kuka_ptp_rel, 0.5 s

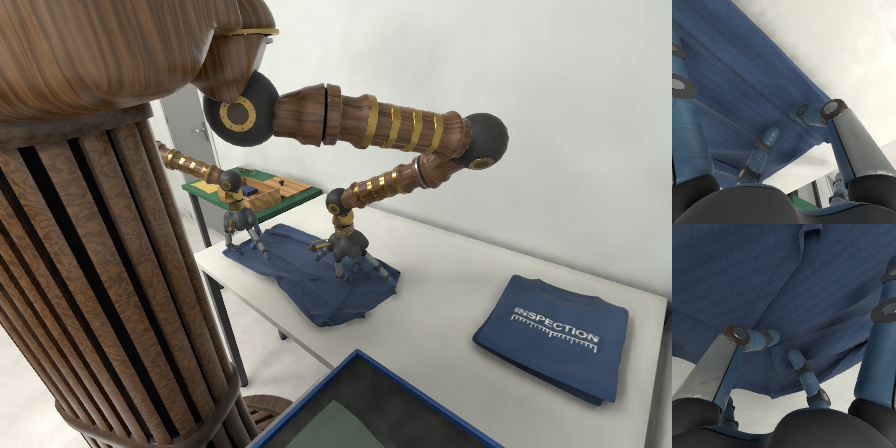R joints 66 80 -135 128 41 -65 97, 442 -298 23, 13 -4 -99, 95 -28 14, 26, tips 0 -23 179, 146 0 157, 0 23 179, -146 0 157. L joints 44 77 -124 114 62 -65 54, 518 160 22, 0 0 -100, -90 44 0, 30, tips 0 25 179, 146 0 157, 0 -24 179, -146 0 157. Torso joints 440. Base. Camera -422 -579 694, 83 31 -47, 31 -95 -8

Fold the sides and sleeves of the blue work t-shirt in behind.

R: GRIP(9.9)
R: SET_thumb({thumb_x 0.0, thumb_y 9.3, thumb_z -0.1})
R: SET_middle({middle_x 0.0, middle_y -9.2, middle_z -0.2})
L: GRIP(16.4)
L: SET_thumb({thumb_x 0.0, thumb_y -6.9, thumb_z 0.0})
L: SET_middle({middle_x 0.0, middle_y 8.3, middle_z 0.2})
